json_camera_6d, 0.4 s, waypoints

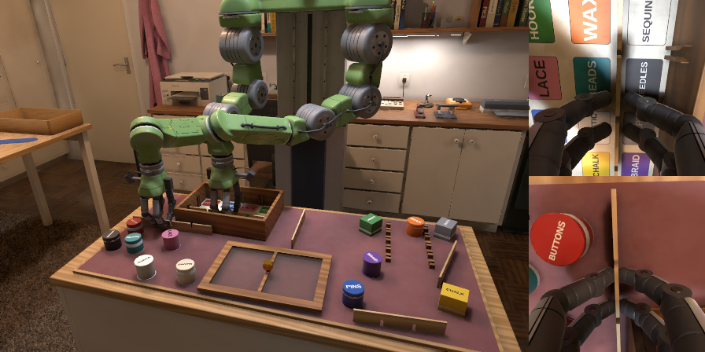R -293 125 1023, 3 92 40, 30 -39 87, 0, tips 18 -7 146, 18 7 146, -18 7 146, -18 -7 146. L -105 105 1039, 5 91 40, -31 40 -86, 10, tips 18 13 146, 18 -12 146, -18 -13 146, -18 14 146. Base. Camera 1374, -3 -92 -40
{"right": {"position": [-0.293, 0.125, 1.023], "rotation": [-0.955, -0.091, 0.283, 0.295, -0.392, 0.871], "gripper": 0.000, "thumb": [0.018, -0.007, 0.146], "index": [0.018, 0.007, 0.146], "middle": [-0.018, 0.007, 0.146], "ring": [-0.018, -0.007, 0.146]}, "left": {"position": [-0.105, 0.105, 1.039], "rotation": [0.949, 0.084, -0.305, -0.313, 0.396, -0.863], "gripper": 0.010, "thumb": [0.018, 0.013, 0.146], "index": [0.018, -0.012, 0.146], "middle": [-0.018, -0.013, 0.146], "ring": [-0.018, 0.014, 0.146]}, "base": [0.000, 0.000, 0.000]}

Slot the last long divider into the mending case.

{"right": {"position": [-0.293, 0.114, 1.017], "rotation": [-0.955, -0.091, 0.283, 0.295, -0.392, 0.871], "gripper": 0.000, "thumb": [0.019, 0.007, 0.139], "index": [0.018, -0.014, 0.135], "middle": [-0.018, -0.013, 0.135], "ring": [-0.018, 0.014, 0.135]}, "left": {"position": [-0.105, 0.092, 1.033], "rotation": [0.949, 0.084, -0.305, -0.313, 0.396, -0.863], "gripper": 0.012, "thumb": [0.018, 0.014, 0.146], "index": [0.018, -0.014, 0.147], "middle": [-0.018, -0.014, 0.147], "ring": [-0.018, 0.014, 0.147]}, "base": [0.000, 0.000, 0.000]}
